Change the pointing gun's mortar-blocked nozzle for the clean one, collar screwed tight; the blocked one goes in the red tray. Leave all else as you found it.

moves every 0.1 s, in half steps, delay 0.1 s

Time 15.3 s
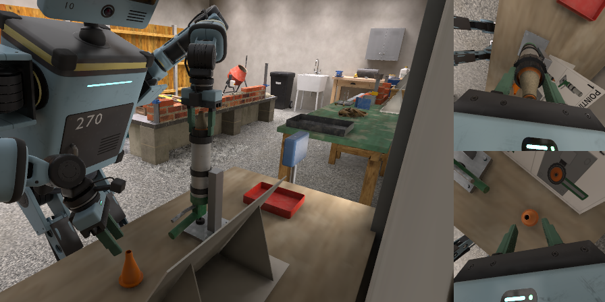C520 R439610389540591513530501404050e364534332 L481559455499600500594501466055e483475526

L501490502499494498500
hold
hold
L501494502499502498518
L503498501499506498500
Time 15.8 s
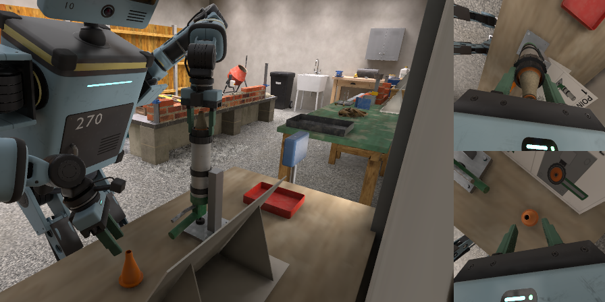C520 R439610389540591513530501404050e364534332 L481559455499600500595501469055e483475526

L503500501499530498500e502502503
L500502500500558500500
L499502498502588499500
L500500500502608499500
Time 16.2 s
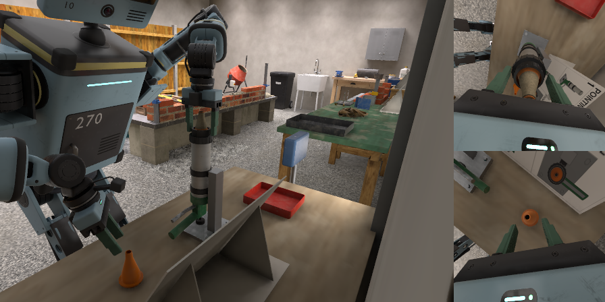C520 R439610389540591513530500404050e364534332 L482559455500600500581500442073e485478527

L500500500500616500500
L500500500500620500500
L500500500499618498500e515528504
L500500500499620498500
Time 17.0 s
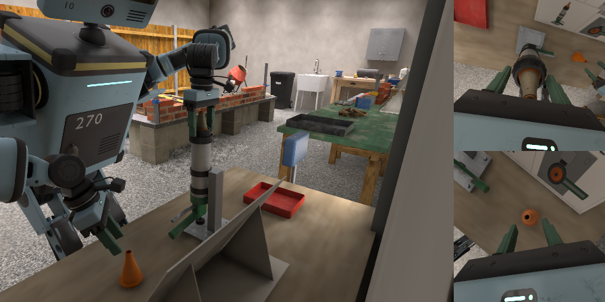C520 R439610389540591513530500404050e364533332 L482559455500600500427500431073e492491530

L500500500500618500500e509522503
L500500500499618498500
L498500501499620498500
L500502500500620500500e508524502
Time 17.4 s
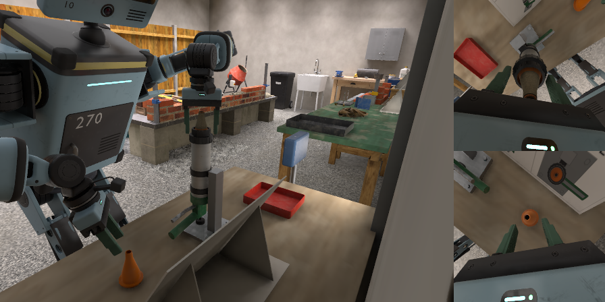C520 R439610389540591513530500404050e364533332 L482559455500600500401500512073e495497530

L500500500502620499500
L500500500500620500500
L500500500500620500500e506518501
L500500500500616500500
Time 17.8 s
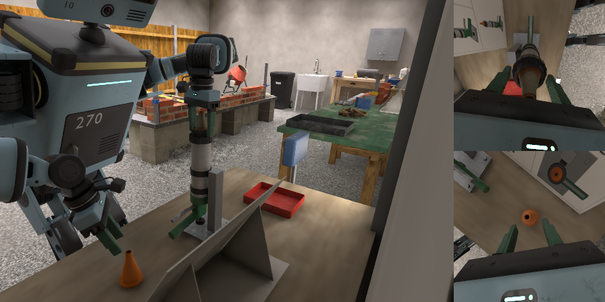C520 R439610389540591513530500404050e364533332 L482559455499600500447500585073e496502530

L500500500500598500500
L500502500500574500500
L500500500499542498500
hold
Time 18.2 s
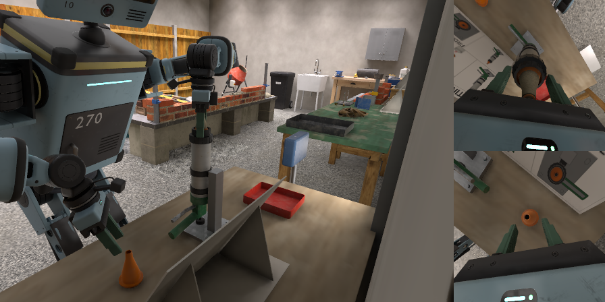C520 R439610389540591513530500404050e364533332 L482559455499600500510500599073e497505530

L500500500500502500500
hold
hold
L500500500500500500473
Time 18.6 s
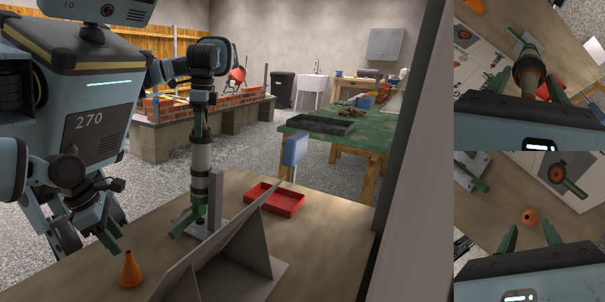C520 R439610389540591513530500404050e364533332 L482559455500600500513500599073e497505530

hold
hold
hold
L500498500500494500500
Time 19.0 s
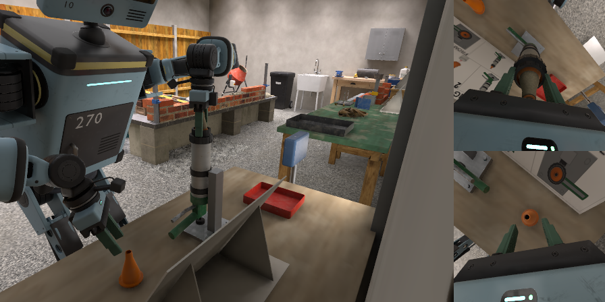C520 R439610389540591513530500404050e364533332 L482559455500600500513500599055e497505530

L500498500502470499500
L500498500500442500500e496484498
L500498500501412502500
L500498500501392502500
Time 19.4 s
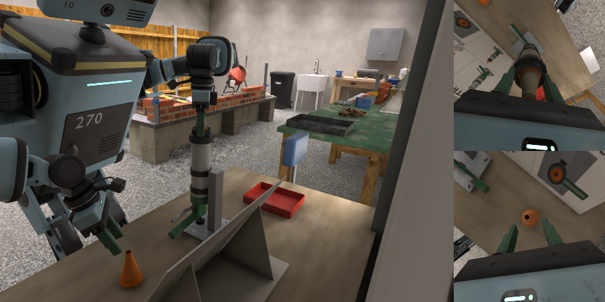C520 R439610389540591513530500404050e364533332 L482559455500600500483500598055e496502530

L500498500501384502500e493476500
L500498500501382502500
L500498500501380502500
R502498499499500498500 L500498500501380502500e492476498
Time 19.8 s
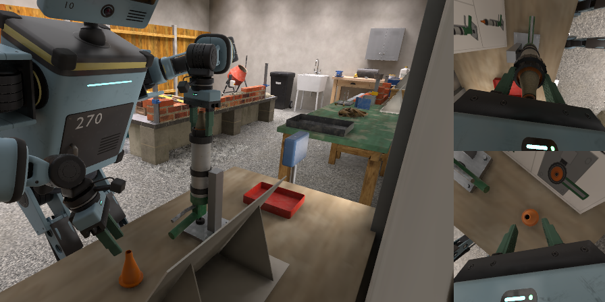C520 R439610389540591513530501404050e364534332 L482559455500600500414500551055e495498530

L500498500499380503500
L502498499499380503500e490474500
L502498499499380503500
L502498499499382503500
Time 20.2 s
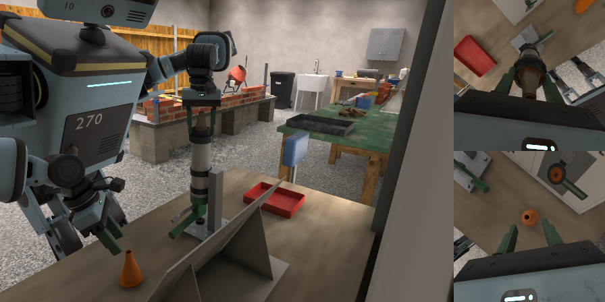C520 R439610389541591512530500404050e364534332 L482559455501600500406501465055e493492530

L502498499498380501500e487472499
L502498499498380501500
L502498499498380501500
L502498499497380502500e484470499
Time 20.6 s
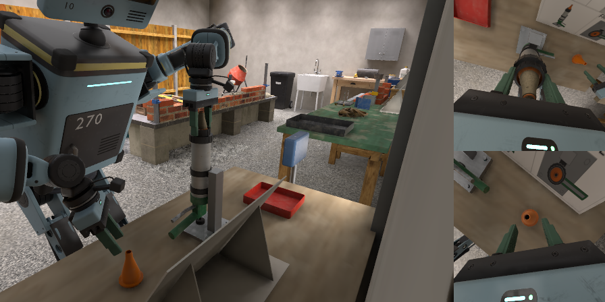C520 R439610389541591512530500404050e364534332 L481559455500600501469501405055e490487529

L502498499497382502500
L502498499497382499500
L502496499497380499500
L503494501497384499500e475462495
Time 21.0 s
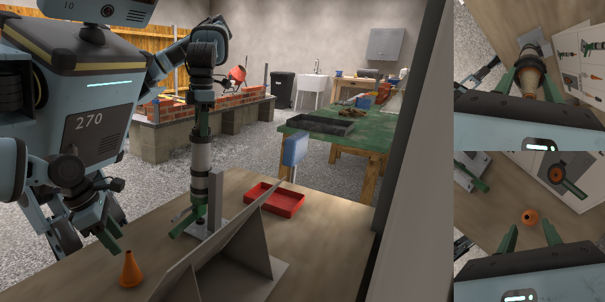C520 R439610389541591512530500404050e364534332 L481559455499600501553501415055e486480527

L503492501499400498500
L503490501499424498500
L503490501499458498500
hold
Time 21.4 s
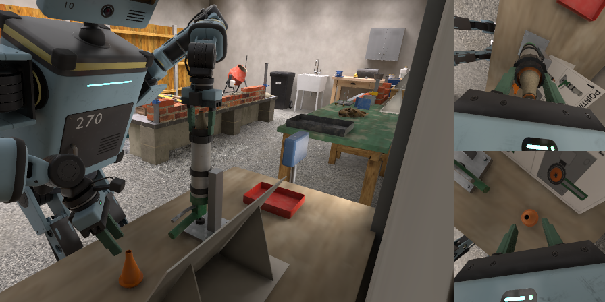C520 R439610389541591512530500404050e364534332 L481558455499600500594501466055e483475526

hold
L503494501499500498517
L503498501499506498500
L501498502499530498500
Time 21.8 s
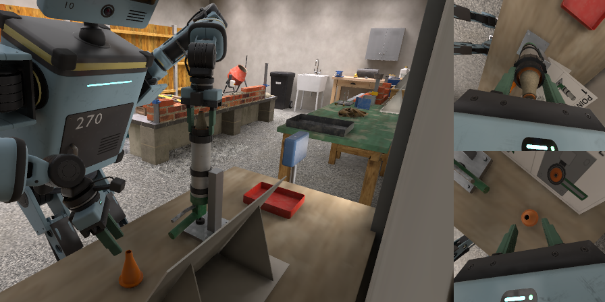C520 R439610389541591512530500404050e364533332 L482558455499600500595501469063e483475526

L498502501500558500500
L499502498502586499500
L500502500502608499500
L500502500500618500500e520530511
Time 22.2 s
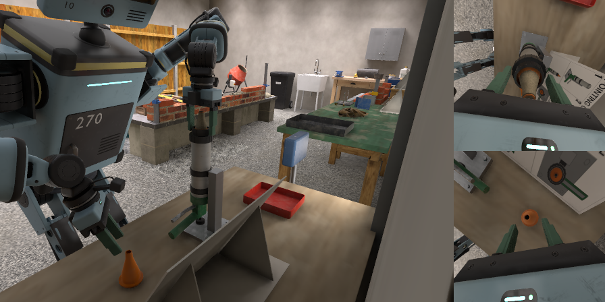C520 R439610389541591512530500404050e364534332 L482558455500600500568500427072e486480528

L501500502500618500500
R500500500 L500500500499616498500
L500500500499618498500
L500500500502620499500e515528504
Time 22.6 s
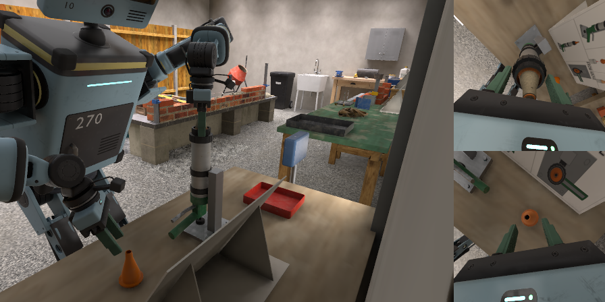C520 R439610389541591512530500404050e364534332 L482558455500600500487500401072e490487530

L500500500502618499500
L499502498500620500500
L500502500500618500500e511524505
L501500502500618500500
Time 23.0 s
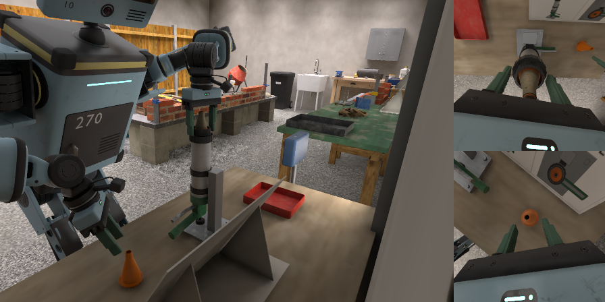C520 R439610389541591512530500404050e364534332 L482558455500600500415500448072e493493530

L500498500499618498500
L498500501500618500500e507520500
L500500500500618500500
L500500500500620500500
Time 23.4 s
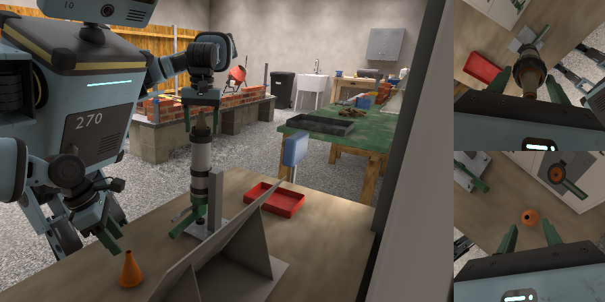C520 R439610389541591512530500404050e364533332 L482558455500600500406500533072e495498530

L500502500499618498500
L500500500499618498500e504516499
L500500500502618499500
L500500500502618499500
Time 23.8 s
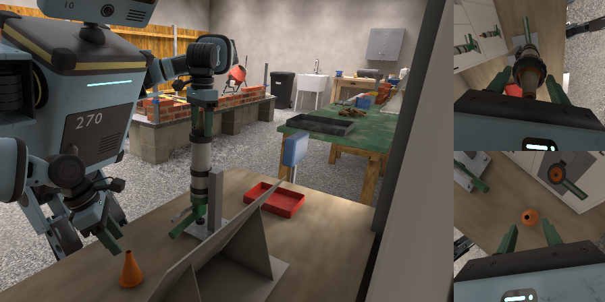C520 R439610389540591512530500404050e364534332 L482558455500600500465500594072e496502530

L500500500500616500500e504518499
L500500500500596500500
L500500500500574500500
L500502500500542500500
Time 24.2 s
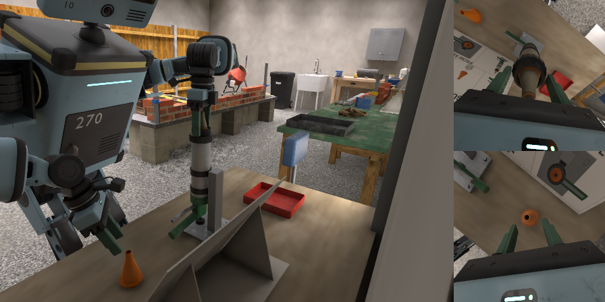C520 R439610389541591512530500404050e364533332 L482558455500600500541500591072e497506530

L500500500500514500500
hold
hold
L500500500500500500473
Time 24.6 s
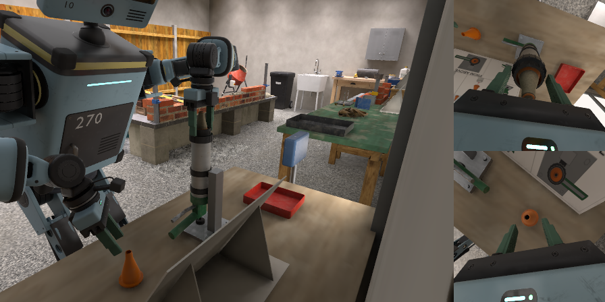C520 R439610389541591512530500404050e364533332 L482558455500600500552500585072e497506530

hold
hold
hold
L501500502500494500500
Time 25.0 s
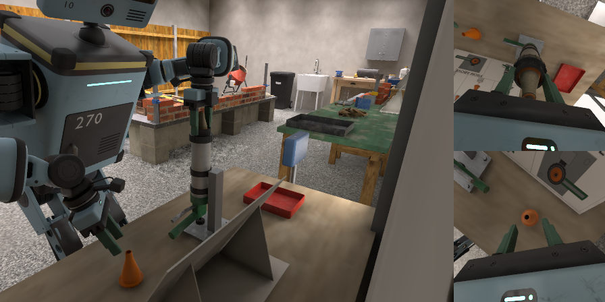C520 R439610389541591512530500404050e364533332 L482558455499600500552500585054e497506530

L501500502500472500500
L501500502500442500500e497484502
L501500502500412500500
L501500502500392500500
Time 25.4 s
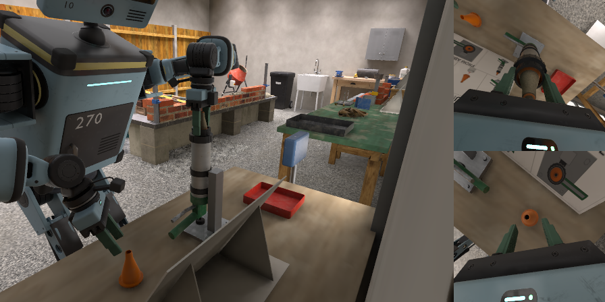C520 R439610389541591512530500404050e364534332 L482558455500600500515500599054e497504530

L501500502500384500500
L500500500500380500500e494478502
L500500500501378502500
L500500500499380503500e493478500
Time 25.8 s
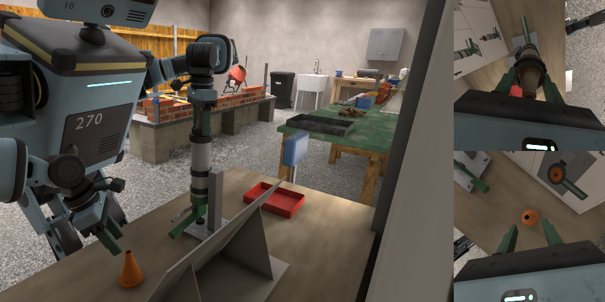C520 R439610389541591512530500404050e364534332 L482558455500600500434500575054e496500530

L500500500499382503500
L500500500499382503500
L500500500499380503500e490472500
L500500500498380501500
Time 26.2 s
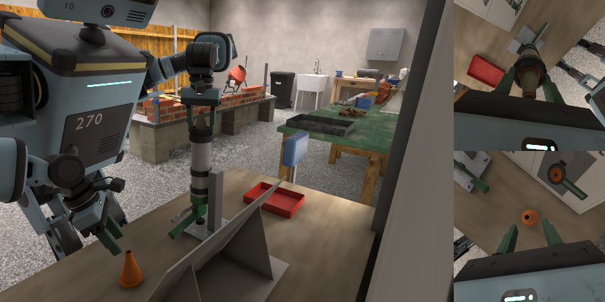C520 R439610389541591512530500404050e364534332 L482558455500600500400500496054e494495530

L500500500498380501500
L500500500498382501500
L500500500498382501500e488474501
L502500499497382502500
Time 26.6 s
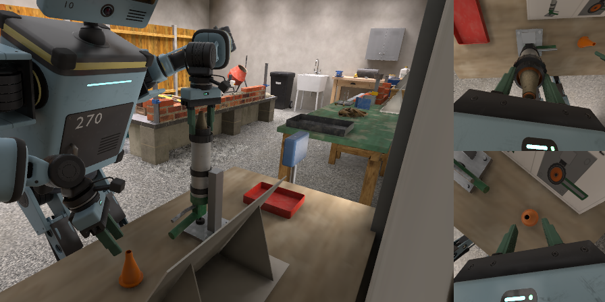C520 R439610389541591512530500404050e364534332 L482558455500600501440501420054e491489529

L502500499497382502500
L502500499497380502500e483468500
L502500499497382499500
L502500499497380499500
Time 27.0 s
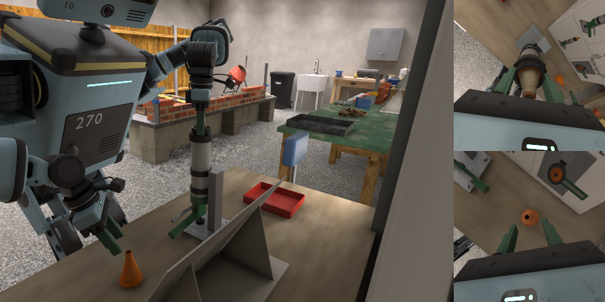C520 R439610389541591512530500404050e364534332 L481558455500600501524501403054e488483528

L502498499497382499500
L500496500497386499500
L500494500499404498500
L500492500500426500500e478470493
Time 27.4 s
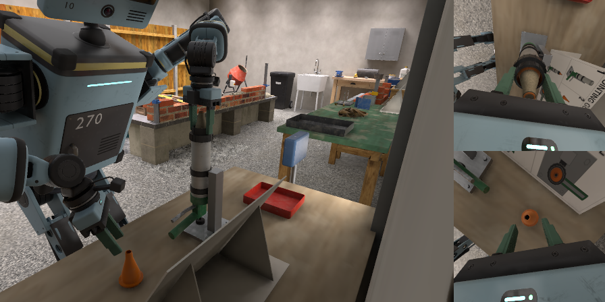C520 R439610389541591512530500404050e364534332 L482557455500600500587500451054e484477527

L500496500500458500500
L500498500500484500500
L500500500
hold
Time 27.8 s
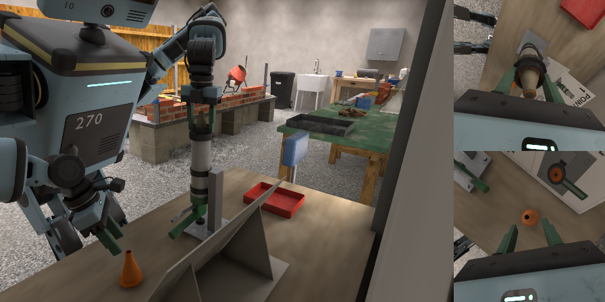C520 R439610389541591512530500404050e364534332 L482557455500600500595500469054e482474527

L500496500
L500478500
L500456500
L500432500
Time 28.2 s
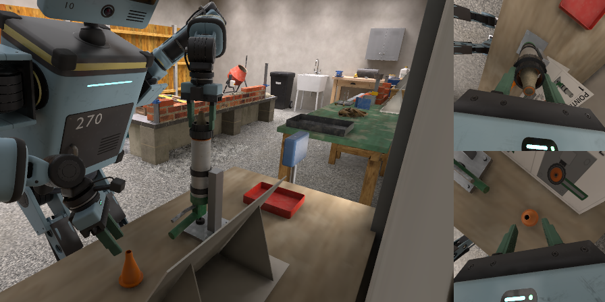C520 R439610389541591512530500404050e364534332 L482552455500600500595500469054e481473528

L501416504
L505414525500502500500
L514424551500506500500e499502562
L520452578501508502500e517530583
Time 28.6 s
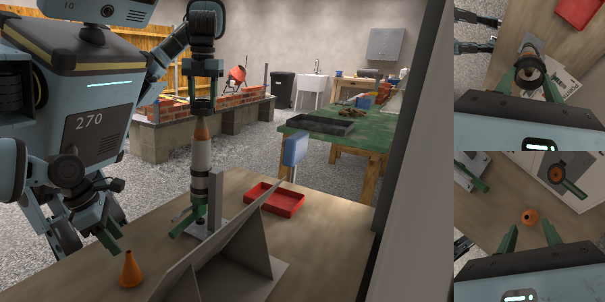C520 R439610388541591513530500404050e364534332 L483534460500600500594500467054e478470536

L527482598501510502500e521550597
L529510602500510500500e522566599
L527528598502510499500e513564593
L523554582502512499500e505556577
